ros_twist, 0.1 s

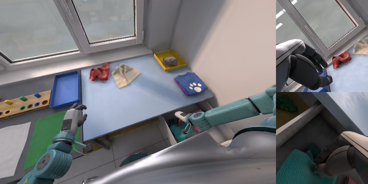R 273 -357 622, -18 0 -98, 98 0 -18, 1, tips 16 35 126, 22 51 126, 4 51 126. L 435 152 853, 61 -18 -77, -77 9 -63, 21, tips 15 -29 124, 21 -65 125, 4 -65 125. Base. Head -20 54. Camera 154 -25 1308, 55 -20 -81, -34 -94 0

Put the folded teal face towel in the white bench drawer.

right_twist: {linear: {x: -0.034, y: -0.002, z: 0.082}, angular: {x: 0.05, y: -0.20, z: 0.01}}
right_gripper: {position: 0.000}
right_thumb: {thumb_x: 0.000, thumb_y: 0.000, thumb_z: 0.000}
right_index: {index_x: 0.000, index_y: 0.000, index_z: 0.000}
right_middle: {middle_x: 0.000, middle_y: 0.000, middle_z: 0.000}
left_twist: {linear: {x: 0.000, y: 0.000, z: 0.000}, angular: {x: 0.00, y: 0.00, z: 0.00}}
left_gripper: {position: 0.021}
left_thumb: {thumb_x: 0.000, thumb_y: 0.000, thumb_z: 0.000}
left_index: {index_x: 0.000, index_y: 0.000, index_z: 0.000}
left_middle: {middle_x: 0.000, middle_y: 0.000, middle_z: 0.000}
cmd_vel: {linear: {x: 0.000, y: 0.000}, angular: {z: 0.00}}
head: {pan: 0.00, tilt: 0.00}
